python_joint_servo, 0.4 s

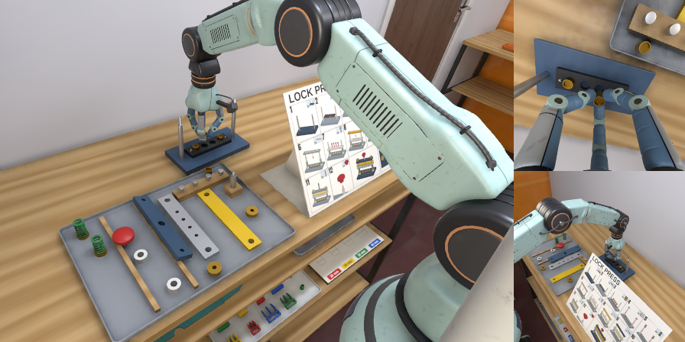R joints -1 57 56 -1 62 -78, 660 14 69, 0 -1 -100, 19 98 -1, 14, tips 0 -15 146, 12 7 147, -14 8 146. Torso joints 309. Base. Camera -29 428 612, 57 -52 -64, -61 -79 9
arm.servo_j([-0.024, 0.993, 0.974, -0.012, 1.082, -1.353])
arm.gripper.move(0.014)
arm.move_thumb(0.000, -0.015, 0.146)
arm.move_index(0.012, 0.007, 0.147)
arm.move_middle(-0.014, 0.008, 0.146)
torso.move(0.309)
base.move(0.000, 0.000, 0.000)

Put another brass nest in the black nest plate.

arm.servo_j([-0.024, 1.010, 0.983, -0.014, 1.050, -1.349])
arm.gripper.move(0.000)
arm.move_thumb(0.000, -0.010, 0.144)
arm.move_index(0.006, 0.004, 0.143)
arm.move_middle(-0.008, 0.005, 0.143)
